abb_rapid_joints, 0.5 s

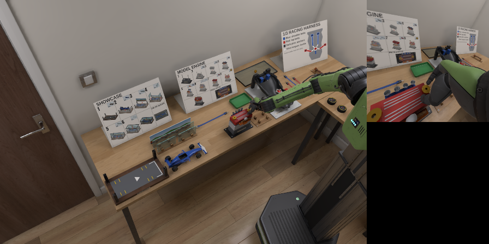R joints -21 43 99 -85 139, 300 -525 146, 32 -17 -93, -48 -88 0, 18, tips 15 24 124, 15 70 125, 6 43 74, -10 40 66. Torso joints 913. Base. Camera 924 547 1447, -12 -63 -77, -98 20 0
MoveAbsJ [-21.4,43.5,99.2,-85.3,139.4], vmax, fine, tool0;
g_MoveTo 18.1;
Set_thumb [14.9,23.6,124.1];
Set_index [15.3,70.1,125.3];
Set_middle [6.1,43.4,74.0];
Set_ring [-9.8,40.5,65.8];
Set_torso [912.7];
Set_base [0.0,0.0,0.0];

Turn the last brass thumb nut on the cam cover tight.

MoveAbsJ [-25.1,45.5,100.7,-79.5,137.5], vmax, fine, tool0;
g_MoveTo 17.9;
Set_thumb [15.1,23.5,124.1];
Set_index [15.2,69.6,125.2];
Set_middle [6.1,43.6,74.3];
Set_ring [-9.8,40.4,65.9];
Set_base [0.0,-0.1,0.0];
